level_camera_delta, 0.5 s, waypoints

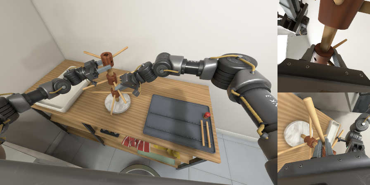R -115 459 412, -77 64 8, -62 -71 -34, 11. L -165 351 498, 93 -27 23, -24 0 97, 57. Base. Camera 725, 0 77 64, 100 0 0

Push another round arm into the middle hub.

R493502517500500500497 L500504501499500501490 B500500500
